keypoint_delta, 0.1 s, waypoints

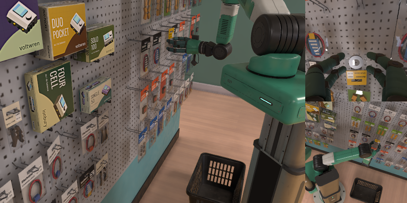R 109 311 1352, -85 4 53, -53 0 -85, 48, tips 18 -33 146, 18 32 146, -18 32 146, -18 -32 146. Camera 1345, 2 42 91, 100 -4 0

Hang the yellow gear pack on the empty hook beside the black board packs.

R487503524471501462499501478t500509498i500488498m500487498r500513497
